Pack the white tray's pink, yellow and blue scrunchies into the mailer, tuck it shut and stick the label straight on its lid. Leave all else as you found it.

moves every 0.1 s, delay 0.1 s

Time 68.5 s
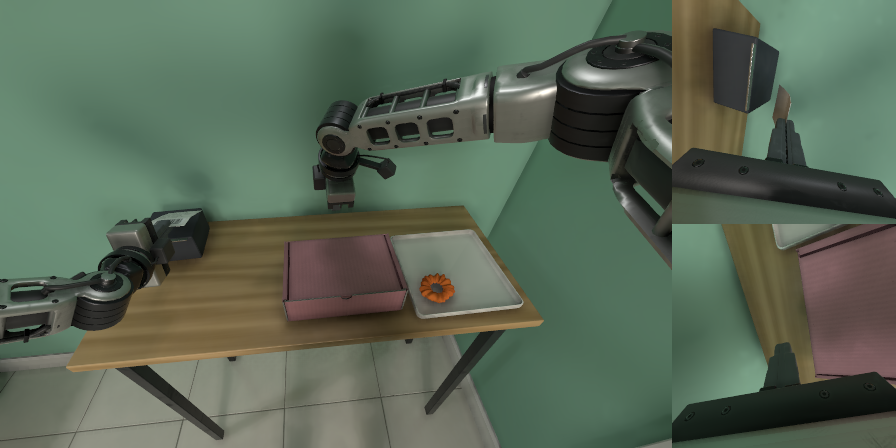C542 R498595367496594534511534407000e559521313 L415595353486526596497403525000e378540260

L554494488500501500500
L553495488e520505527
L553495489500501500500e525507529
L554496489500501500500e528509529
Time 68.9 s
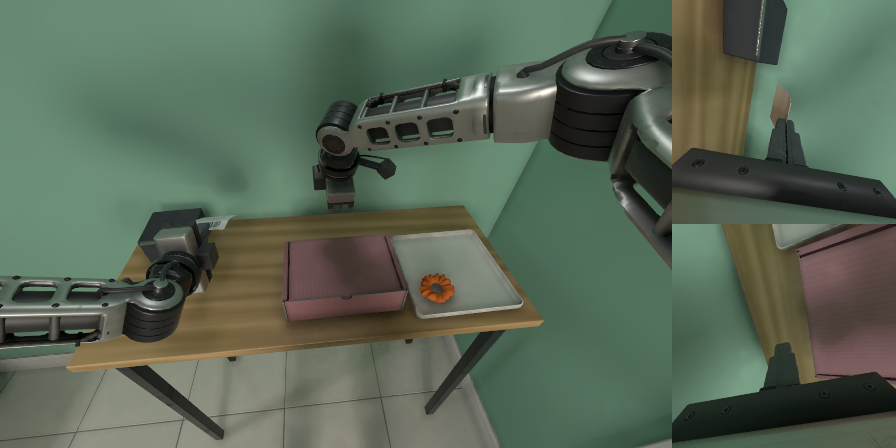C542 R498595367496594534511534407000e559521313 L437593348488526596497403526000e385542270

L553498488500501500500e532513528
L553499488e536515527
L553502488e540517525
L553503488e544519522
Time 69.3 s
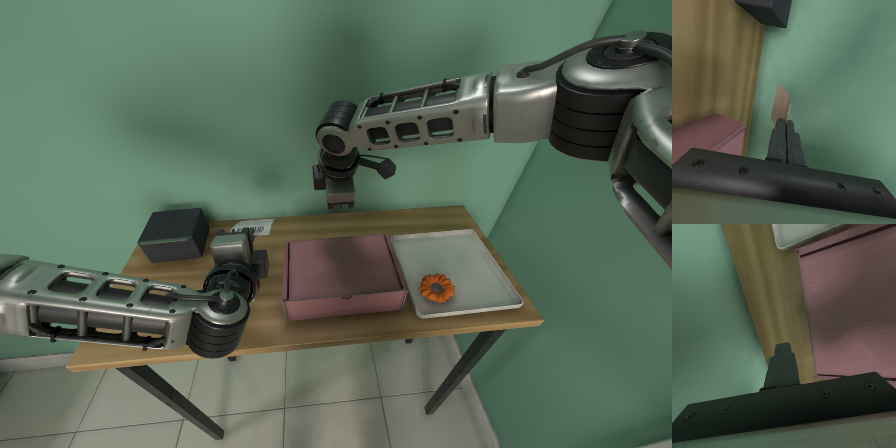C542 R498595367496594534511534407000e559521313 L460592343489526596497403526000e399547282

L553504488e546519519
L553505488e548517516
L552505488
L549504488
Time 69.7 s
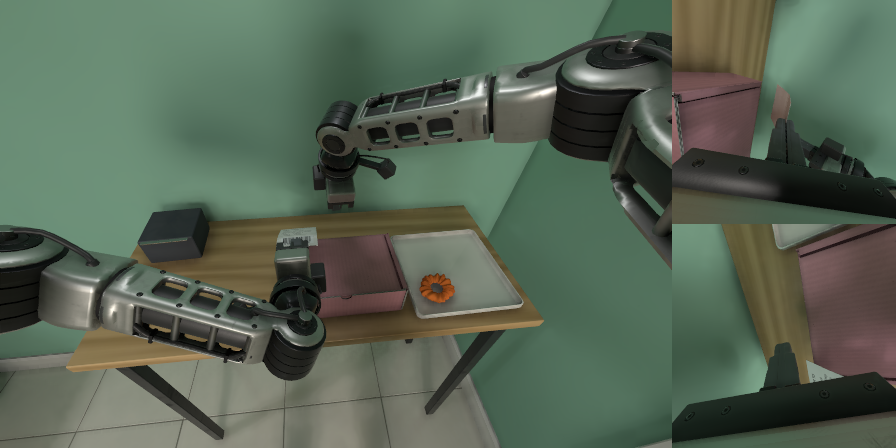C542 R498595367496594534511534407000e559521313 L483594338489526596497403526000e419555290

L542504490
L534503493
L523502495
L514501497
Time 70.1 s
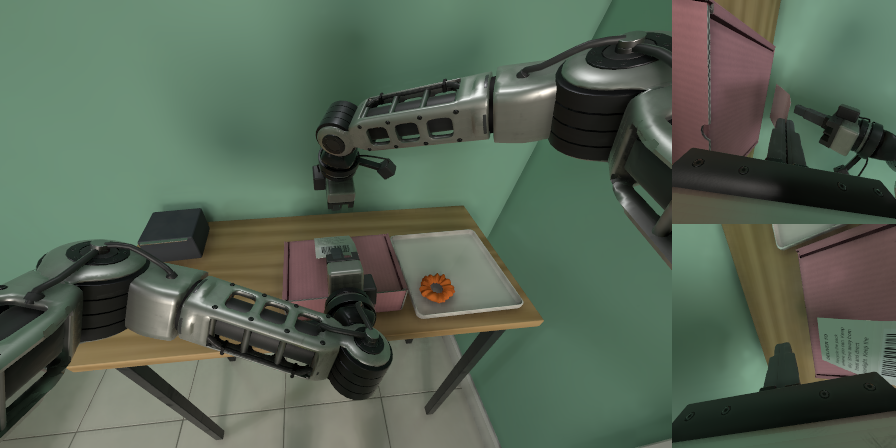C542 R498595367496594534511534407000e559521313 L500596334488526596497403526000e436561292

L506500499
hold
hold
L500503499
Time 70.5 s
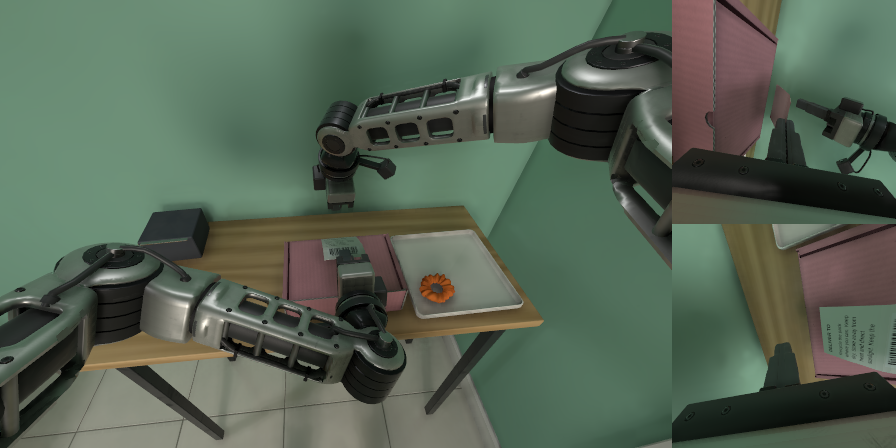C542 R498595367496594534511534407000e559521313 L502596334488526596497403526000e440562292

L500507499
R500502498 L500511499e502502499
R500505495 L500514499
R501510491499500500500 L500514499
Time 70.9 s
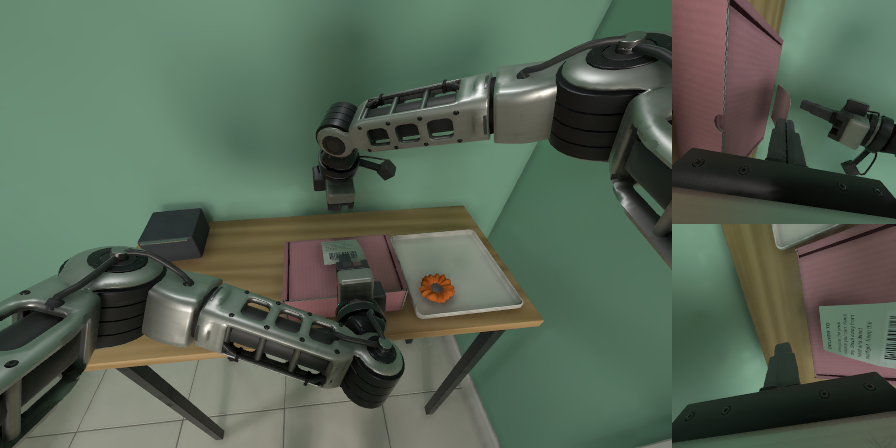C542 R498596367496594534511534407000e559522313 L502599333489526596497403526000e440563291

R502514488 L500513498
R502517486499500500500 L500511498
R502518485498500500500 L500510499
R501518485 L500510499
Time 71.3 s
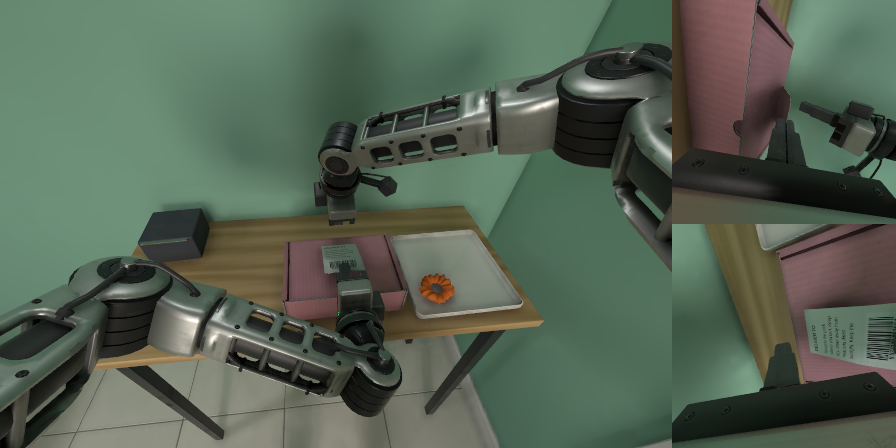C542 R499602362496595532511533406000e561523314 L502604333489526596497403526000e441566290

R501517486 L501510498
R501516490499500500500 L500510498
R501514494 L500509498
R500513498 L500506499
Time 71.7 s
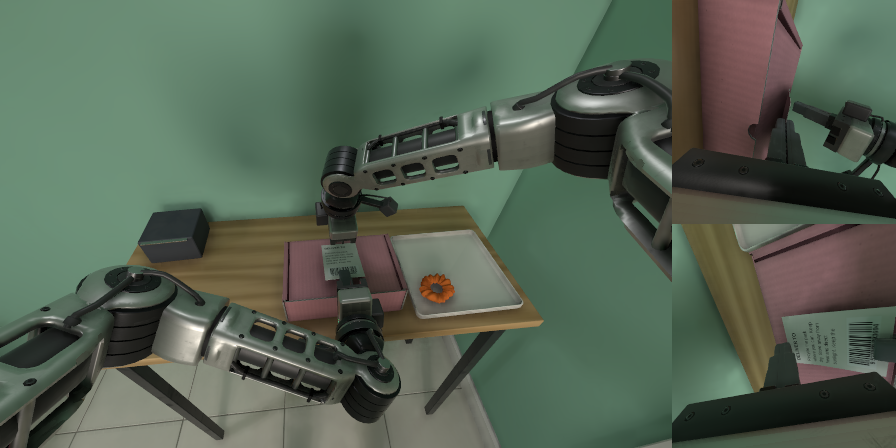C542 R499609357496595531511531406000e562526314 L502609332489526596497403526000e442568289

R500512499e495504501 L500504499
R500509500
R500506500 L500501500500500500510
L500500500500500500509
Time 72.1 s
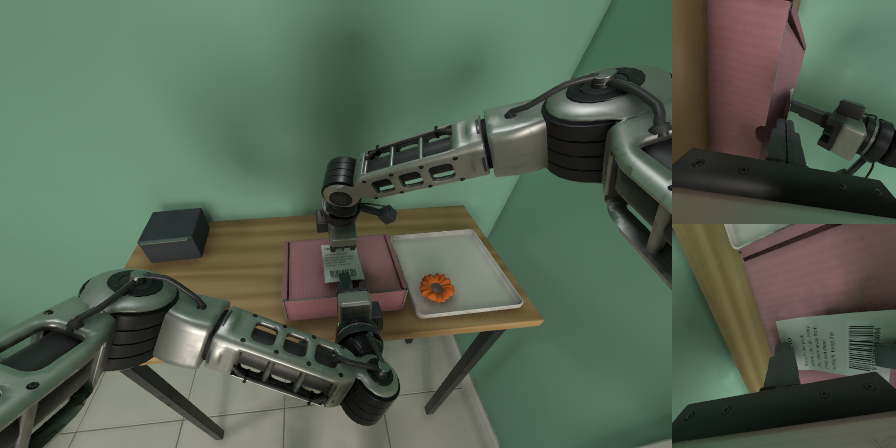C542 R499613356496595531511531406000e560528314 L502610332489526596497403525001e442569289

hold
hold
hold
hold
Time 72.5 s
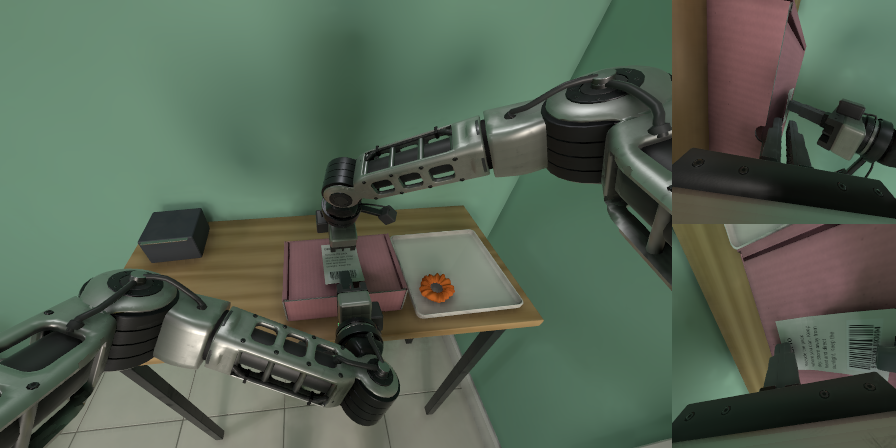C542 R499613356496595531511531406000e560528314 L502610332489526596497403525008e442569289

hold
hold
hold
L500501502
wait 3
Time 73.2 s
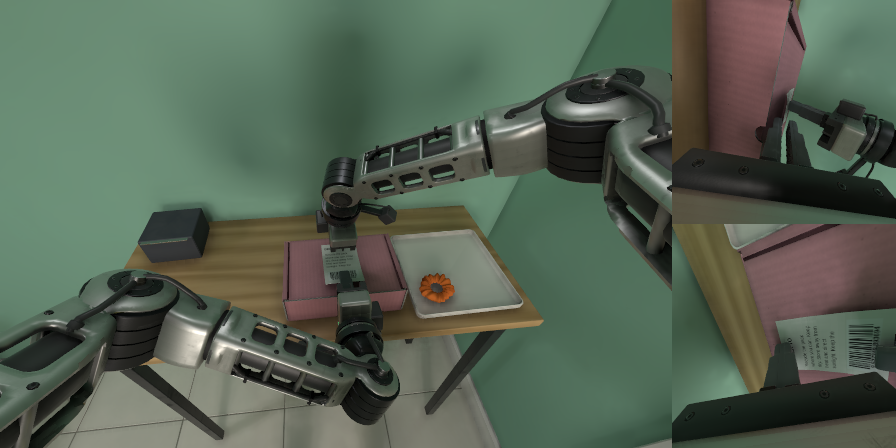C542 R499613356496595531511531406000e560528314 L502610332489526596497403525008e442569289

L500500497
L501499492
L501499486e503500500
L502500481
L503502479
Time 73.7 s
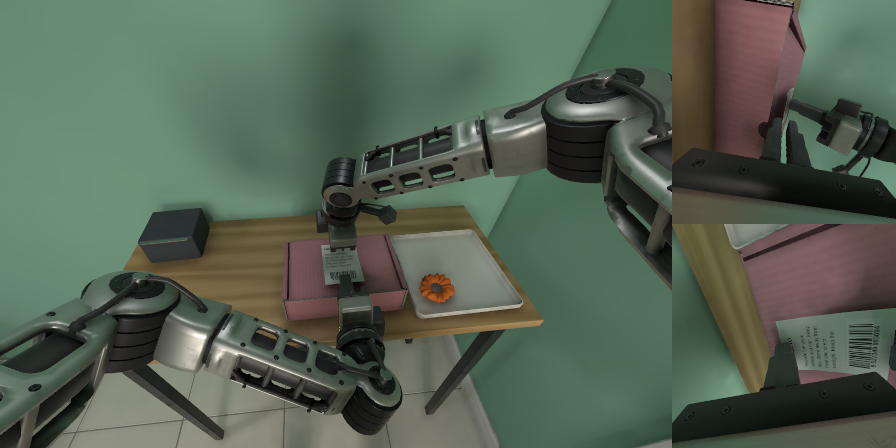C542 R499613356496595531511531406000e560528314 L503610329489526596497403526008e443570288

L503506479
L502514485
L500521494
L499522502
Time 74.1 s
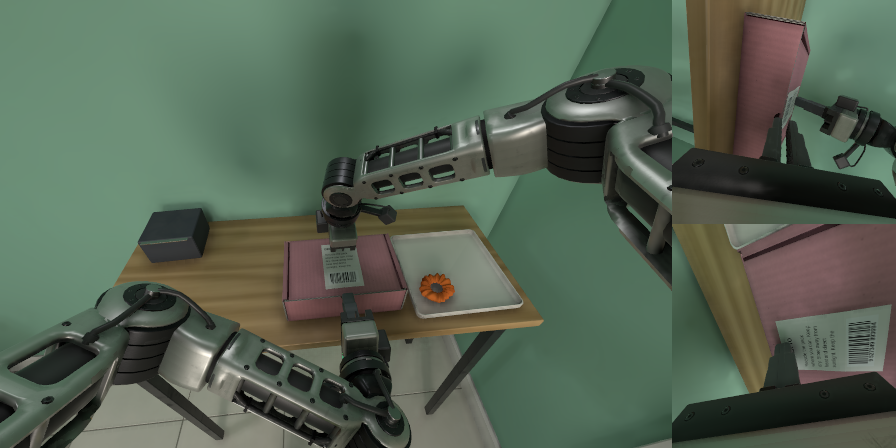C542 R499613356496595531511531406000e560528314 L504612320489526596497403525008e445573286

L499519506
L500512507
L500505506
L500501504
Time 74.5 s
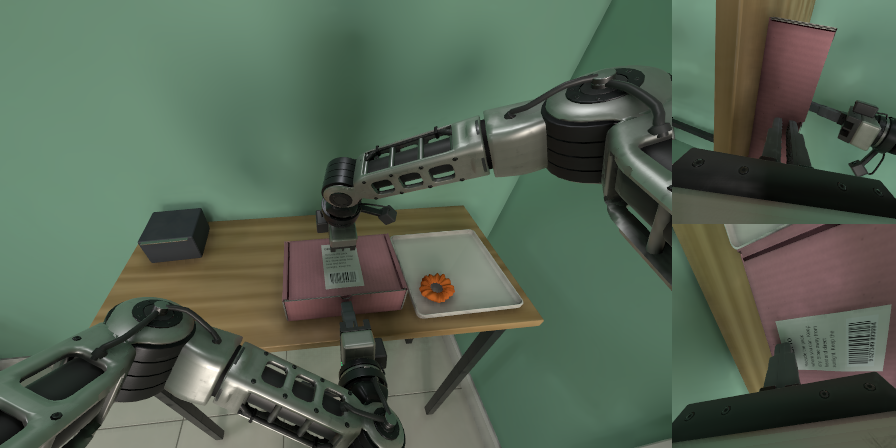C542 R499613356496595531511531406000e560528314 L503620322489525596497403525008e446576284

hold
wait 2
R500505499
R500504496499500499500
R501504492498500499500
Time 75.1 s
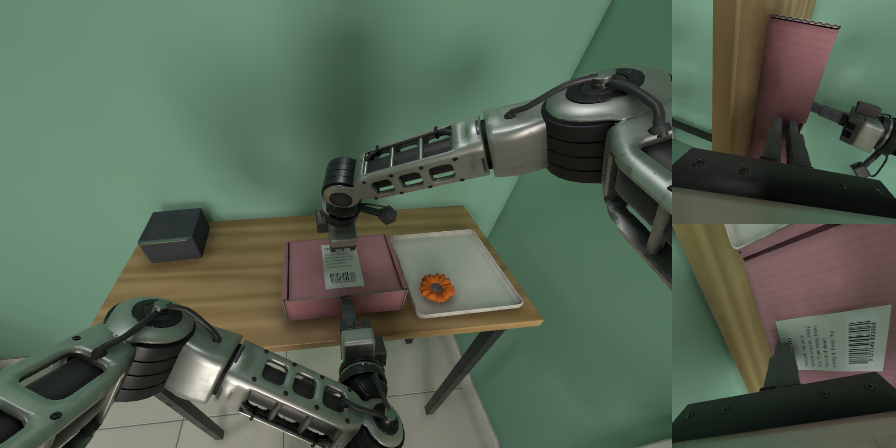C542 R499613356496595531511531406000e560528314 L503620322489526596497403525008e445576284

R502505486496500500500
R503506482495500500500
R503506479495500499500
R503507478494500499500
